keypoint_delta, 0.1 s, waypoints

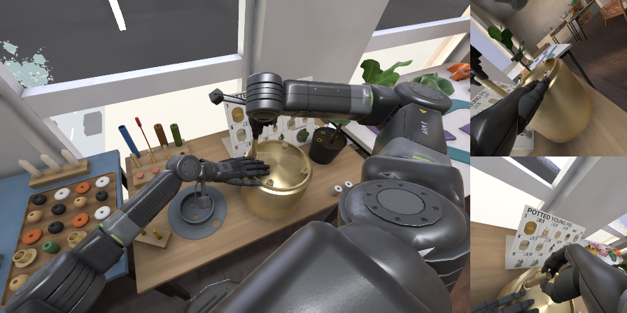R 70 399 439, 2 100 3, 22 -4 97, 9, tips 15 35 124, 24 59 125, 6 58 125, -10 43 56, -22 42 51. L 27 554 349, 28 95 12, -89 30 -33, 31, tips 57 -103 74, 27 -143 97, 4 -154 102, -18 -144 99, -40 -123 85. Base. Head -38 48. Camera 680, 1 76 65, 100 -2 0

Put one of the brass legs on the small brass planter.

R499501502499500492501501501t500499500i500501500m500501500r500499500l500500500 L502510503502497493477510486t496498499i500506506m502512511r501504504l500500500 B500501499 E498500
